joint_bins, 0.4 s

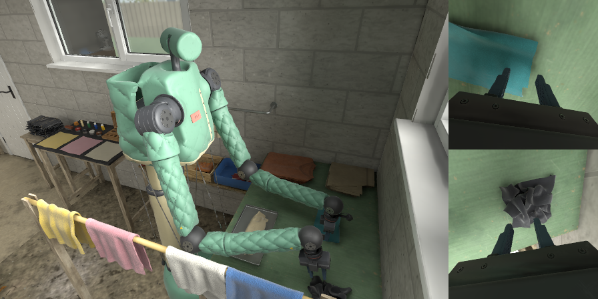R joints 17 15 -7 95 15 -96 -82, 797 -323 937, 24 0 -97, 97 0 24, 40. L joints 26 -9 -16 69 -4 -97 18, 818 -5 840, 0 6 -100, 0 -100 -6, 50. Torso joints 945. Base. Camera 758 -1065 1974, -35 77 -53, 92 38 -6

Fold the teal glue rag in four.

128 128 128 128 128 128 128 93 127 128 128 122 128 135 128 116 128 128 128 128
